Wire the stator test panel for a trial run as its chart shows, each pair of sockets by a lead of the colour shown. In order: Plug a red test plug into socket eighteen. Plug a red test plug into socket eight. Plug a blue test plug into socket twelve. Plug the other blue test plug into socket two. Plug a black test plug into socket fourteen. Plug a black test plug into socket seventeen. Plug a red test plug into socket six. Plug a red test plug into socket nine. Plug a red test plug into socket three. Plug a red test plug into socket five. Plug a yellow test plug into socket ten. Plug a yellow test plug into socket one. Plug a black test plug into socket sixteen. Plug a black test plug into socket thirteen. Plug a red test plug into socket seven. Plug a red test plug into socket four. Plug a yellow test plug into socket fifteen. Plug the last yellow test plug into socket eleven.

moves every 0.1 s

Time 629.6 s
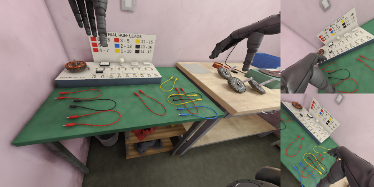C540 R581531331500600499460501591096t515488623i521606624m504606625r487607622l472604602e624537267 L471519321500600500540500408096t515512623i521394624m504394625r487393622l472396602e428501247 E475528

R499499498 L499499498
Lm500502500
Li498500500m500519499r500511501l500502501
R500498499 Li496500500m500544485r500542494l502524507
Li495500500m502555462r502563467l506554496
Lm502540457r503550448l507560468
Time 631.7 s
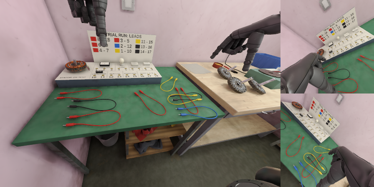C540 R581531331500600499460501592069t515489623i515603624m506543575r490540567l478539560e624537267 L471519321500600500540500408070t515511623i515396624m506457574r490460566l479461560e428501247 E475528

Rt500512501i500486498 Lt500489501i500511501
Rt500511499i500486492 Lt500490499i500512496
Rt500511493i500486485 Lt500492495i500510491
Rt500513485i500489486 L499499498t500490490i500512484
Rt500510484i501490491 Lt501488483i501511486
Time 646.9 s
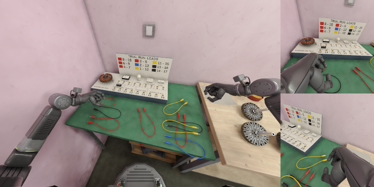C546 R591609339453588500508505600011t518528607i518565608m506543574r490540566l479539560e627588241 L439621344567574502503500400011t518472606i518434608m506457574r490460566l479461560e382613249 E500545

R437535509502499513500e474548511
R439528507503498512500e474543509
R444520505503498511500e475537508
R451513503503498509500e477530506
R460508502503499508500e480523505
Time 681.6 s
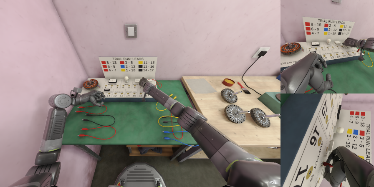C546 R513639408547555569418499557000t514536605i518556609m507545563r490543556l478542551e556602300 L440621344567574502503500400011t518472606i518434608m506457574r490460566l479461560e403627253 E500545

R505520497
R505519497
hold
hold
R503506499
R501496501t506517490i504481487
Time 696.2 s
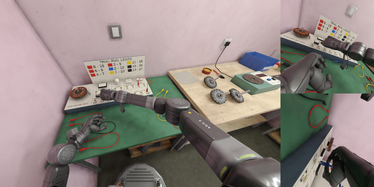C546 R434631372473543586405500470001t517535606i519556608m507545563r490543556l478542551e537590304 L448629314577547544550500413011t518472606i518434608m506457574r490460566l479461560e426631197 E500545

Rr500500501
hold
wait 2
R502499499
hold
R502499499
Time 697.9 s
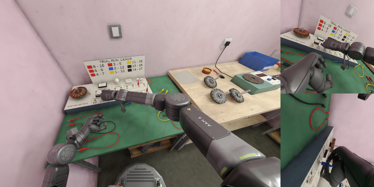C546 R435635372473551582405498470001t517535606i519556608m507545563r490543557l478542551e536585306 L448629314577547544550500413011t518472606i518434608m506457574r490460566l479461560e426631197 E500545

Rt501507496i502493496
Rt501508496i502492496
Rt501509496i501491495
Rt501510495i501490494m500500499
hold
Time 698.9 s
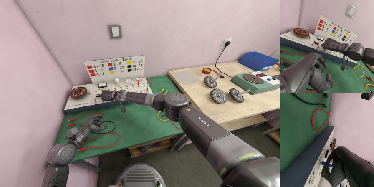C546 R435636372473551582405499469000t516536606i518556609m507545564r490543557l478541552e536585306 L448629314577547544550500413011t518472606i518434608m506457574r490460566l479461560e426631197 E500545

R503514501i506476481
R504518501
R505521501
R506523502
R506521502
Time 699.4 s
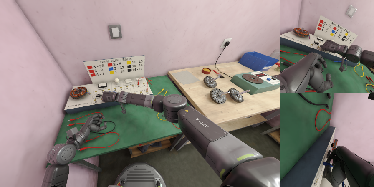C546 R435639373472550582405498469000t512537605i518557609m507545563r490543556l478542551e534586306 L448629314577547544550500413011t518472606i518434608m506457574r490460566l479461560e426631198 E500545

R506522502
hold
hold
hold
R502506501
R500498500t507518490i504480486
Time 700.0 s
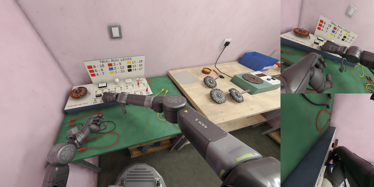C546 R435640373472551582405498469000t511537605i518557609m507545563r490543556l478542551e534587306 L448629314577547544550500413011t518472606i518434608m506457574r490460566l479461560e426631198 E500545

R499496500t502506497i501492496
Rt499500499i500501500
Rt499499499
Rt499498500i500502500
Rt499498500i499502500
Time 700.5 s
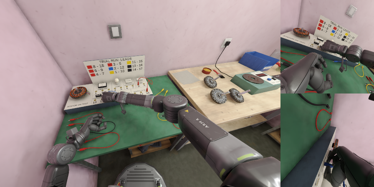C546 R435640372473551582405499470002t512535605i518558609m507545563r490543556l478542551e534587305 L448629314577547544550500413011t518472606i518434608m506457574r490460566l479461560e426631197 E500545

Rt500495501i499507499m500500502r500499501l500499501
Rt503494502i499505499m500499505r500500503
Rt505495501i500503499m500498507r500499504l500499504
Rt504500500m500499507l501497505
R502499499t503499500i500502500m500500506r500497504l501498506
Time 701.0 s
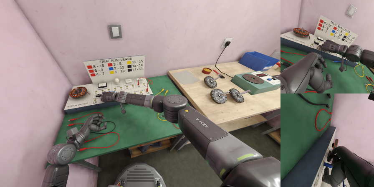C546 R435639372473551582405499469010t516528606i518564608m507543570r490542560l478540555e534587305 L448629314577547544550500413011t518472606i518434608m506457574r490460566l479461560e426631197 E500545

R503497495i500502500r500498504
R505493490499501500500t501498500i500503499r500498503
R509486483496504499500t500497500i500504499r500500502l500500502
R516480479491510498500i500502500r500500502
R527474477486516497500t499495500i499504500e527507500
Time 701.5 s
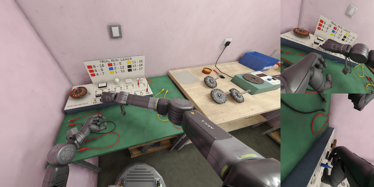C546 R439635365479556580403499475016t517526606i518568607m507544574r490540565l478539559e542592304 L448629314577547544550500413011t518472606i518434608m506457574r490460566l479461560e426631197 E500545

R537472478482521497500t499497500m500500501r500501501e529497504
R546475481479523498500t499495500i499506500
R551480485478523500500t500498500i500503500
R553484489478523501500t499494500i499506500
R554487490479523502500t500497500i500502500
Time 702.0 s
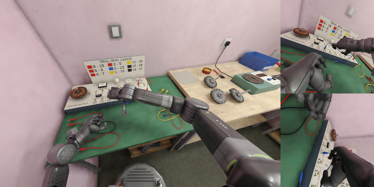C546 R461625356506580559401498512025t516520606i517575608m507544574r490540566l478539560e557591305 L448629314577547544550500413011t518472606i518434608m506457574r490460566l479461560e426631197 E500545

R556490491479523504500t499494502i499505502
R556492492479523506500
R557493493479523508500e539499492
R556494494480523509500t500499501
R557494494480523510500
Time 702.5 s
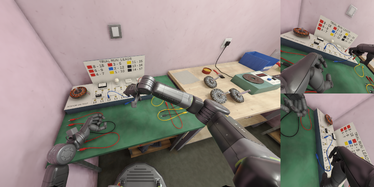C546 R489621351512596525413498550033t515514609i516579610m507544575r490540566l478539560e576592302 L448629314577547544550500413011t518472606i518434608m506457574r490460566l479461560e426631197 E500545

R557495494481522512500
R557496494483522514500
R557497495484523515500t500503498i500498498
R557498495485523515500t500506499i500495499m500500499l501500499
R557498495487523516500t500502498i500498498m499500500l501500500
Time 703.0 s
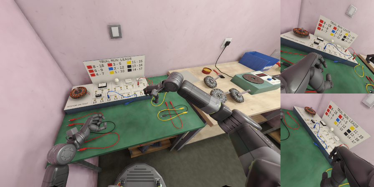C546 R516619346491599495440499580029t515516608i516577608m507544574r490540566l478539560e597594288 L448629314577547544550500413011t518472606i518434608m506457574r490460566l479461560e426631197 E500545

R556498494489522518500t501502500i500501500
R556499494490522519500t501507498i501493497m500500498r500500499l500500499
R557501495491522519500t500501499i500497500m501500500r500500501l500501500e541492451
R555502495493522520500t501503499i501495500r500500501l500501500
R550504496495523520500i500496501m500500501l500500501
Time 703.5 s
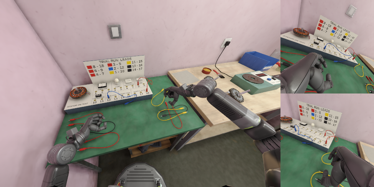C546 R542619343457589489474499597023t516521606i517572607m507544574r490540566l479540559e618593265 L448629314577547544550500413011t518472606i518434608m506457574r490460566l479461560e425631197 E500545

R542506496496522520500t501505500
R530507498497519517500t500502500i500495500
R520507499499514514500t500503500
R509506500500508508500t500503500i500498500
R503504501
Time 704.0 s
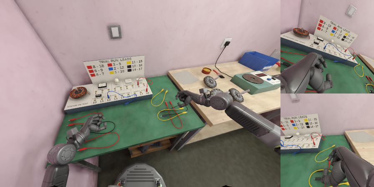C546 R555622342433574502503499600014t517526606i517566608m506544574r490540566l479539560e626589249 L448629314577547544550500413011t518472606i518434608m506457574r490460566l479461560e425631197 E500545

R499502501t500502499i500496499r500500499l500500499
Rt501507497i502491496m500500497r500500497l500500497
Rt500499500i500499500m500500501r500500499l501500500
R499500501t500499501i499504501m500500501r500500501
Ri499505502l500500501
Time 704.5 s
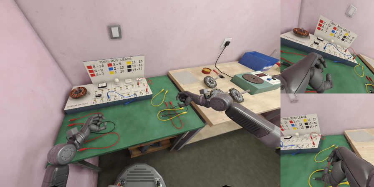C546 R556622342433574503503499600010t517528605i518563607m506543574r490540565l479539559e626589248 L448629314577547544550500413011t518472606i518434608m506457574r490460566l479461560e425631197 E500545

L502500505499501503500t499506501i499495500e495502508
L507501512495503508500t498511501i498489500e486507523
L513503522491505514500t497515505i497485505e484513545
L518505532488506519500t497515512i498483514
L523508541487507522500t499515515i499484516
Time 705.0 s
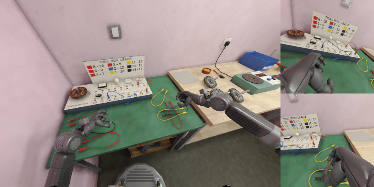C546 R556622342433574503503499600012t517528606i518565607m506544574r490540566l478539559e626589249 L453631321570564534544499410035t515487613i515418615m506457574r490460566l479461560e421636213 E500545

L526510545488507524500t502518511i500484510
L528514546488508525500t502515505i501491504
L529516546488508525500i500493501
L527518542489508525500t499504500i500497500e503486575
L522520535490507525500e501482563
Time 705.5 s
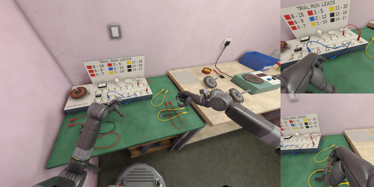C546 R556622342433574502503500600012t517528606i518565607m506544574r490540566l478539559e626589248 L466639341540591510533496406064t516507624i515399625m506457574r490460566l479461560e424636253 E500545

L513521525491506523500e503483547
L508517514493506519500
L504512505495505513500
L501507501498502507500
hold
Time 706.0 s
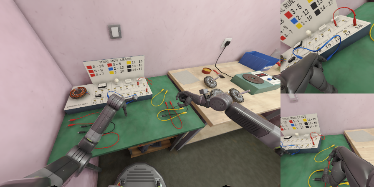C546 R555623342433574502503500600012t517528606i518565607m506544574r490540566l478539559e626589248 L469647348512599497527494404064t515508624i515399625m506457574r490460566l479461560e426630267 E500545

hold
hold
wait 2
L499499498
hold
hold
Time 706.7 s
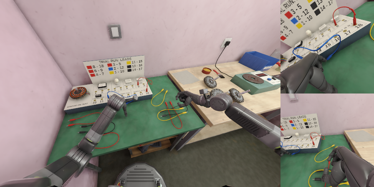C546 R555623342433574502503500600012t517528606i518565607m506544574r490540566l478539559e626589248 L469648348512599498527495404064t515508624i515399625m506457574r490460566l479461560e426630267 E500545

hold
L497502505
L496505510
L496507509
L498508505
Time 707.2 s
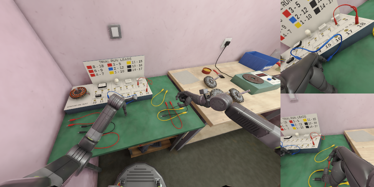C546 R555623342433574502503500600012t517528606i518565607m506544574r490540566l478539559e626589248 L468650351512599498527495404064t515508624i515399625m506457574r490460566l479461560e426630268 E500545

L499507501
L499506499
L499505499
L499503499
L500502496
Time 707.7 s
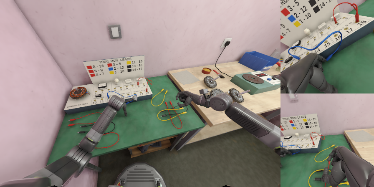C546 R555623342433574502503500600012t517528606i518565607m506544574r490540566l478539559e626589248 L468652351512599499527496404065t515508624i514399625m506457574r490460566l479461560e426630267 E500545

L501502493i501500500
L503502490
L505501491
L507501500i501501500e499497507
L509501510e497491517
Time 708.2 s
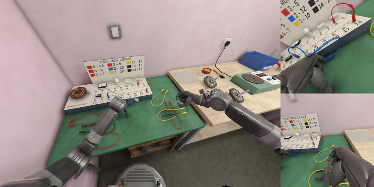C546 R555623342433574502503500600012t517528606i518565607m506544574r490540566l478539559e626589248 L470652349511599499527496404064t515508624i515401626m506457574r490460566l479461560e426631266 E500545

L511501513e501491519
L514501509e503492516
L511502502i501496498e499494510
L507502495i501496498e495496504
L504502488i501495498
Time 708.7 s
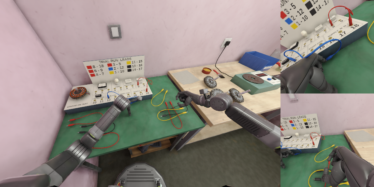C546 R555623342433574502503500600012t517528606i518565607m506544574r490540566l478539559e626589248 L475652351511599499527496404064t515508624i515400625m506457574r490460566l479461560e425628272 E500545

L504501483i501496498
L505501480i501496498
L505501479i500496498
L505500479i500496497
L505500479i500496497
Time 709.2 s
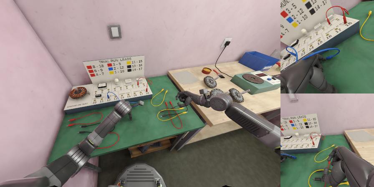C546 R555623342433574502503500600012t517528606i518565607m506544574r490540566l478539559e626589248 L477652342512599499527496404067t515508624i516394623m506457574r490460566l479461560e424630267 E500545

L505500479i500498498
L505500480i499500500
L504499481i499502501
L504500482i499504502
L504500485i500505502
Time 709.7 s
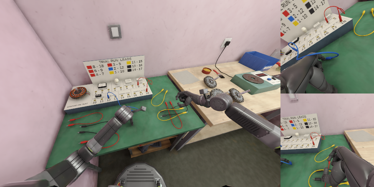C546 R555623342433574502503500600012t517528606i518565607m506544574r490540566l478539559e626589248 L480653333512599498527495404068t515508624i515393623m506457574r490460566l479461560e424632262 E500545

L503499488i500506503
L501495493i500507503
L499490500t500496500i500511502
L495483513t500490501i500513501e500493517
L492480525t500488498i500511497
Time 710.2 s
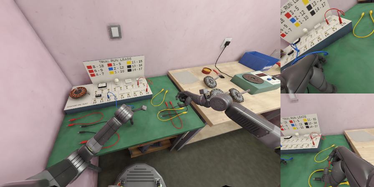C546 R555622342433574502503500600012t517528606i518565607m506544574r490540566l478539559e626589248 L480648334512599498527495404053t515501625i515408626m506457574r490460566l479461560e425632263 E500545

L490484532t500488492i500510490
L491490531t500489486i501511483
L493495520t501490485i502510486
L497498508t501490489i501510492
Lt501488495i501510498
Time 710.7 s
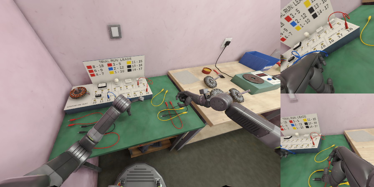C546 R555622342433574502503500600012t517528606i518565607m506544574r490540566l478539559e626589248 L477645344512599498527495404025t516482607i516426608m506457574r490460566l479461560e425628271 E500545

L499499499t501490498i501506499
Lt501492500i501505500
Lt500502499i501502499
Lt500495498i501510496m500500498r500499498l500500498
Lt500502500i500502500m500500501r500499500l501500500
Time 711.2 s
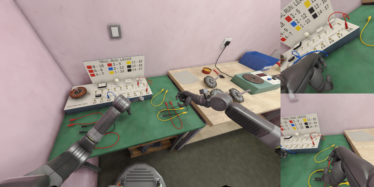C546 R555622342433574502503500600012t517528606i518565607m506544574r490540566l478539559e626589248 L477645343512599498527495404011t517473605i518437605m506457573r490460565l479461559e425628271 E500545

Lt500498501m500500501r500500501l500500501
L497497499500501498500t500498500i500501501m500500501r500500501l500500501
L491493499502503493500t501488496i502511495m500500497r500500498l500500498
L482487499504504488500t501499500i500499501m500499500r499500500l501500500
L471480499505505486500t500502501i499495502m500500501r500500501l500500501
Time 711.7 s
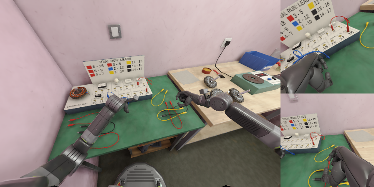C546 R555623342433574502503500600012t517528606i518565607m506544574r490540566l478539559e625589248 L473641343522598500523495403005t518468605i518439606m506456573r490460565l479461559e421629268 E500545

L463474499505505486500m500500502l500500501
L457471499504506485500
L455471499504506485500
L453473499504506485500
L454475499503505485500
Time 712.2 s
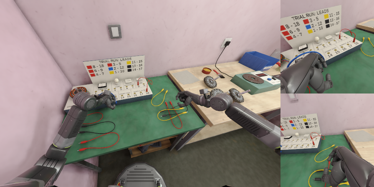C546 R556622342433574502503500600012t517528606i518565607m506544574r490540566l478539559e626589248 L453628343546589504512498401011t517471606i518434608m506457574r490460566l479461560e403626259 E500545

L457479500503505485500
L463484500502505485500
L472490499502506485500
L481495499502505486500
L490500500501503491500
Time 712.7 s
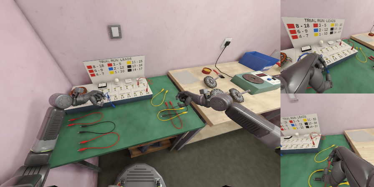C546 R556622342433574502503500600012t517528606i518565607m506544574r490540566l478539559e626589248 L439621343566575502503500400011t517471606i518434608m506457574r490460566l479461560e394623251 E500545

hold
L500501500
hold
hold
hold
L503502495
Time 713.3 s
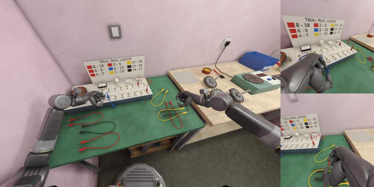C546 R556622342433574502503500600012t517528606i518565607m506544574r490540566l478539559e626589248 L439622343567574501503500400011t517471606i518434608m506457574r490460566l479461560e394623250 E500545

L506506490500501500500
L509508488501505499500
L510509489502510498500
L511510492504514502500
L511512493506516506500
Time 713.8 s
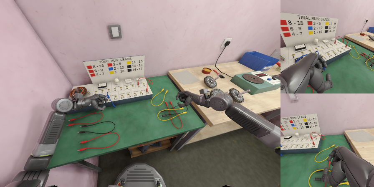C546 R556622342433574502503500600012t517528606i518565607m506544574r490540566l478539559e626589248 L443626339567574496491502400011t517471606i518434608m506457574r490460566l479461560e395624247 E500545

L511512496509516510500
L511512497511514511500
L511512499514512513500
L511513501515510514500
L510513503517508516500
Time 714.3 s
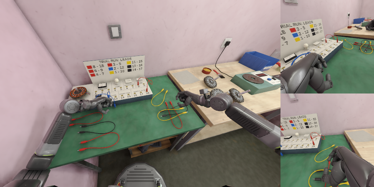C546 R556622342433574502503500600012t517528606i518565607m506544574r490540566l478539559e626589248 L448633338550587498467517407011t517471606i518434608m506457574r490460566l479461560e395624247 E500545

L509513505518506518500
L508513506519505521500
L508513507520503523500
L507512508521501525500
L505512510522500527500
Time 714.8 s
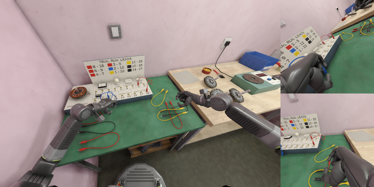C546 R556622342433574502503500600012t517528606i518565607m506544574r490540566l478539559e626589248 L451640342516595526451531418011t517471606i518434608m506457574r490460566l479461560e397627245 E500545

L503513511522499529500
L502512512523499531500
L501511512523499533500
L499511512523499534500e532516484
L498509511520499533500
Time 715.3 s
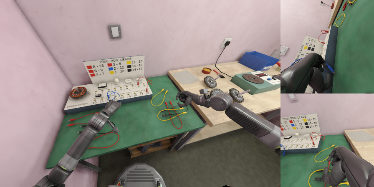C546 R556622342433574502503500600012t517528606i518565607m506544574r490540566l478539559e626589248 L451645349469574560435530430011t517471606i518434608m506457574r490460566l479461560e409633240 E500545

L497508509516498530500
L497505507510498519500
L497503505
hold
hold
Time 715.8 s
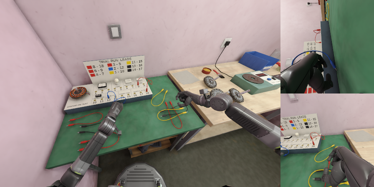C546 R555623342433574502503500600012t517528606i518565607m506544574r490540566l478539559e626589248 L449647352450553569429521433011t517471606i518434608m506457574r490460566l479461560e417637237 E500545

hold
hold
hold
L502499495
L505498489500500501500
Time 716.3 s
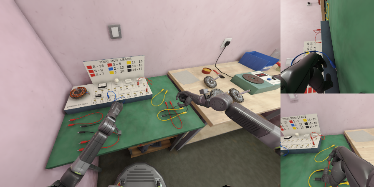C546 R556623342433574502503500600012t517528606i518565607m506544574r490540566l478539559e626589248 L449647352450553569429521433011t517471606i518434608m506457574r490460566l479461560e417637236 E500545

L511497481498502505500
L516495475496505510500
L524492468495506513500
L531490464496506513500
L532490472496506513500
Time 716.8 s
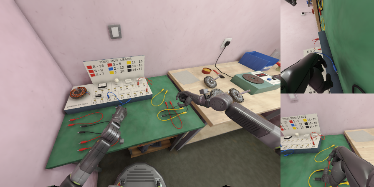C546 R556623342433574502503500600012t517528606i518565607m506544574r490540566l478539559e626589248 L459644339447548570422506437011t517471606i518434608m506457574r490460566l479461560e418637231 E500545

L527491485496506513500
L519493497496506513500
L513496503497505512500
L507498504498504508500
L503499503
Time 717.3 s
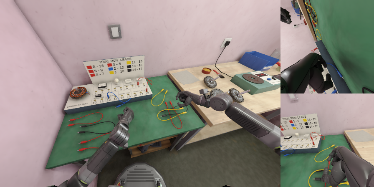C546 R555623342433574502503500600012t517528606i518565607m506544574r490540566l478539559e626589248 L468641336445541573418487445011t517471606i518434608m506457574r490460566l479461560e422638237 E500545

hold
L500499500500500500500
hold
hold
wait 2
R491499502504496500500
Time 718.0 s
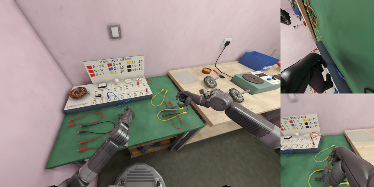C546 R555622342433574502503500600012t517528606i518565607m506544574r490540566l478539559e626589248 L469641336445540573417486445011t517471606i518434608m506457574r490460566l479461560e423638237 E500545

R481499505509491501500
R467500508513487502500
R457501511515485503500
R448501513516485503500
R444501515515485504500
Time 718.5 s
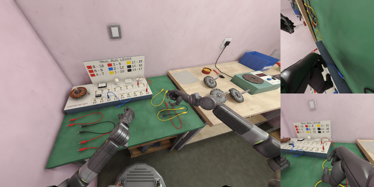C546 R539623346430571503483479596012t517528606i518565607m506544574r490540566l478539559e618600255 L469641336445540573417486445011t517471606i518434608m506457574r490460566l479461560e423638237 E500545

R442501515514485505500
R441502515514484506500
R441503514515485506500
R442503514515485507500
R442505515514485507500
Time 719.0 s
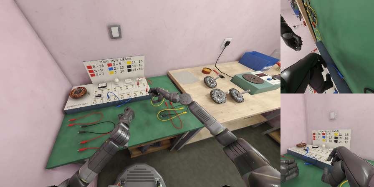C546 R510624354423563500462454580012t517528606i518565607m506544574r490540566l478539559e596615269 L469641336445540573417486445011t517471606i518434608m506457574r490460566l479461560e423638237 E500545

R443505515513485508500
R448507513513485509500
R458508510512485509500
R471508507511486509500
R481507504510488508500
